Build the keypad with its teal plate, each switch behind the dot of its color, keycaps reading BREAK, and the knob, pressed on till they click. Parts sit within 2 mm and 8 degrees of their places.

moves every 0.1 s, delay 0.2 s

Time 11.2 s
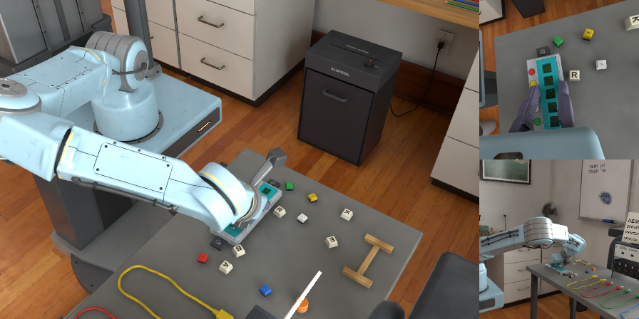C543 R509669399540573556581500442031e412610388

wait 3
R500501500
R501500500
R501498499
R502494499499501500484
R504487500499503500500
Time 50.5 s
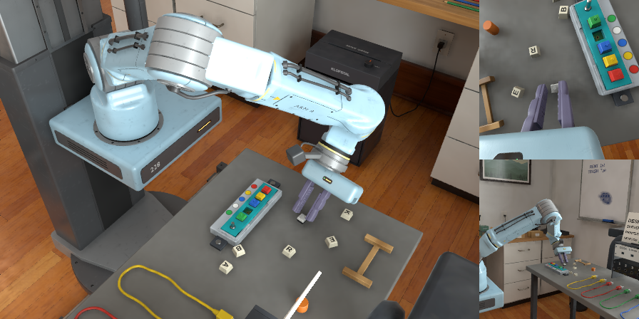C543 R524670395452573451428500569019e478595407

R500500500
R501500500500500500488
hold
hold
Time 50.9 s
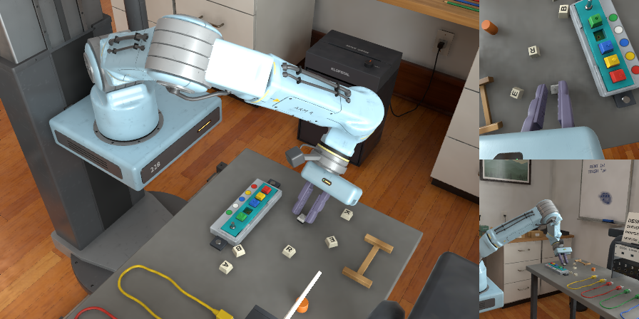C543 R524671394452573450428500569019e477595407

hold
hold
hold
hold
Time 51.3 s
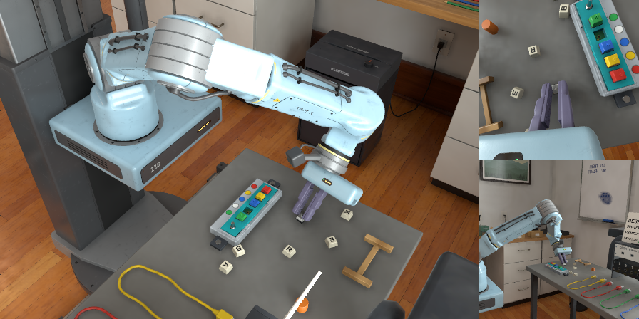C543 R524671395452573450428500569011e478595407

hold
R500496500
R498491500
R491482500500499500500
R482477500500497500500
R466481501501494500500
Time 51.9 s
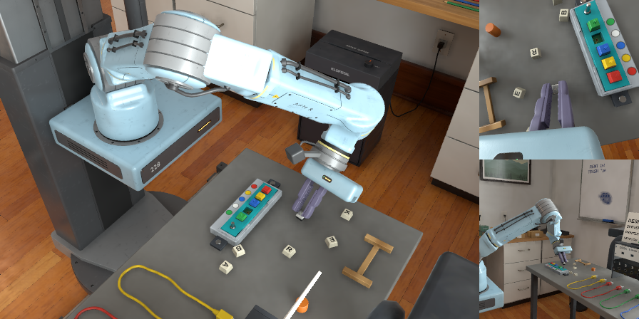C543 R523668395453573450428500569011e477594407

R454491502501493500500
R452498502500493500500
R461504502500494500500e465493493
R477507501500496500500
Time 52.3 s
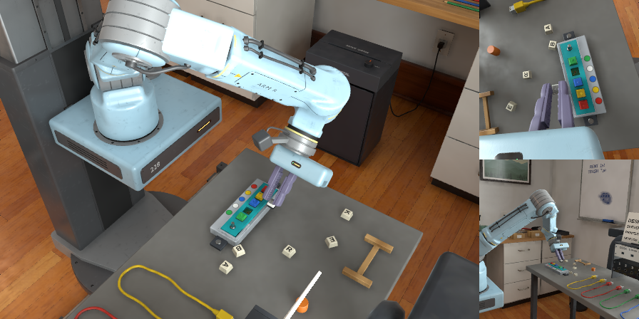C543 R510662395457573447423500564011e463584407

R491508500
R499506500
hold
hold
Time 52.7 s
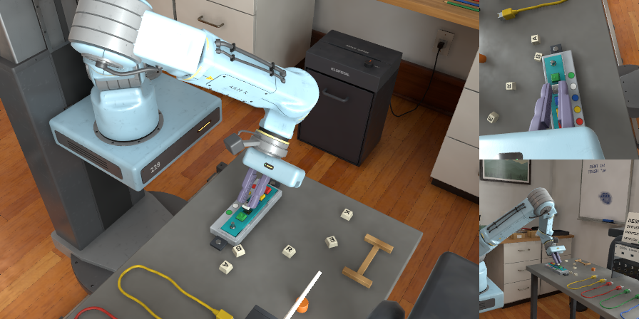C543 R499664396460573445419500559011e454583405

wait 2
R501501500
R501502500
R500503500
R500504500
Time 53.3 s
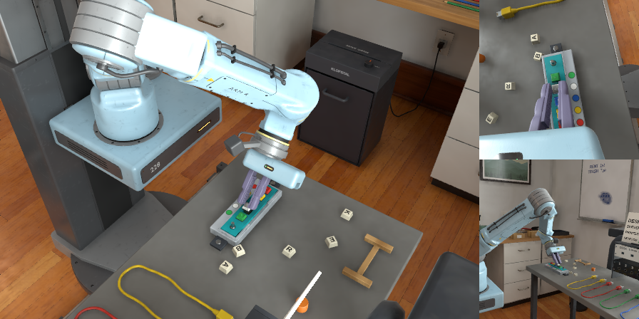C543 R499665396460573445419500559011e454584405

R500505500
R500505500
R500504500
R500500500
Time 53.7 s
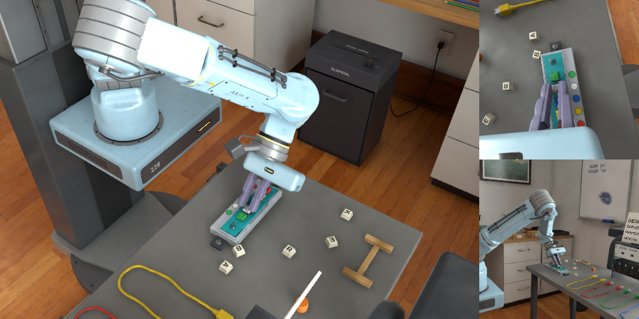C543 R499667396460573444419500559011e455585404

hold
hold
hold
hold
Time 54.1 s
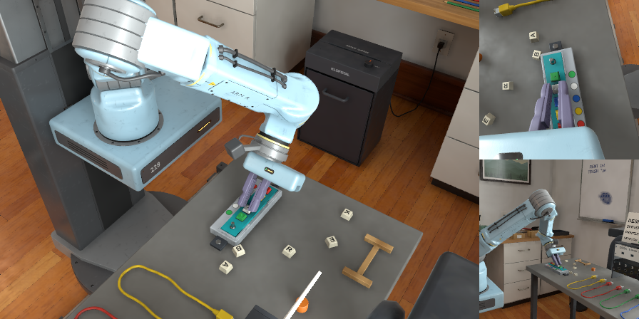C543 R499666396460573444419500559011e455585404

hold
R500502500
R500504500
R500506500
R500508500
R500510500
R500511500
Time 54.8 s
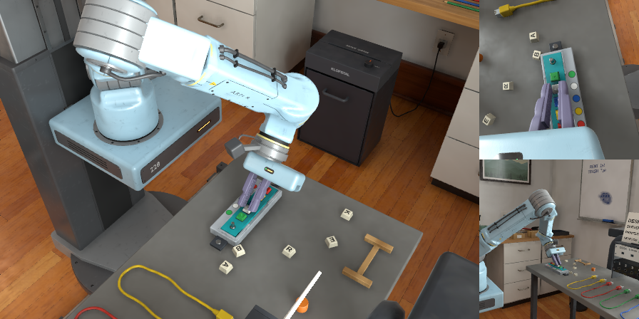C543 R499667396460572444419501559011e455585404

hold
hold
R499508500
R499505500
R500504500
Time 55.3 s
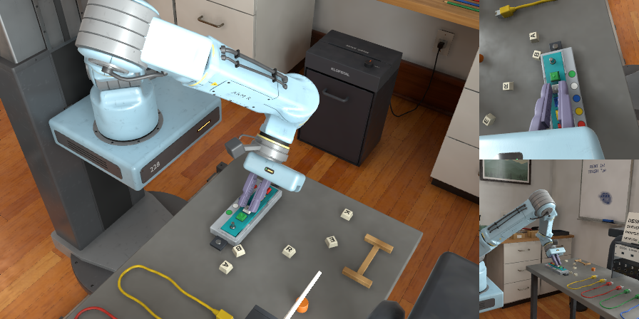C543 R499667396460572443419501559011e456585404

R500502500
R500501500
hold
R500500500
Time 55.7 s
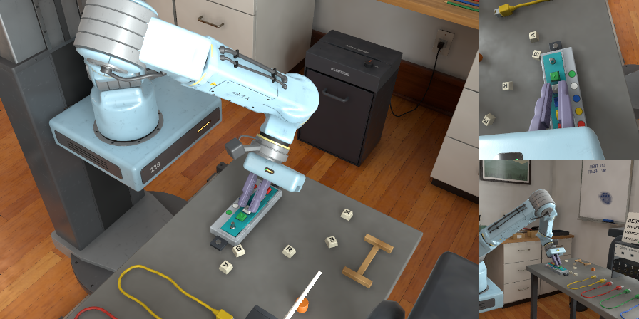C543 R499667396460572444419500559011e455585404

R500500500500500500510
R500500500500500500507
hold
R500500500
